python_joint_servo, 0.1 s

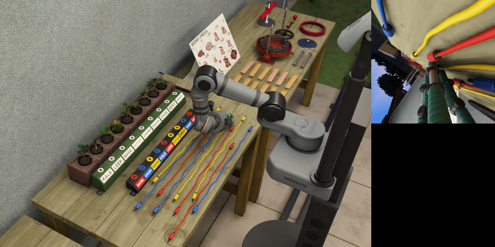R joints 0 -17 65 124 -90 67 -93, 449 -172 21, -9 -86 -50, 15 48 -86, 17. Torso joints 754. Base. Camera -121 1398 1417, 35 -67 -66, -87 -49 3
arm.servo_j([-0.007, -0.296, 1.127, 2.171, -1.568, 1.164, -1.622])
arm.gripper.move(0.017)
torso.move(0.754)
base.move(0.000, 0.000, 0.000)

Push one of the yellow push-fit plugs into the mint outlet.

arm.servo_j([0.004, -0.297, 1.128, 2.170, -1.585, 1.158, -1.610])
arm.gripper.move(0.006)
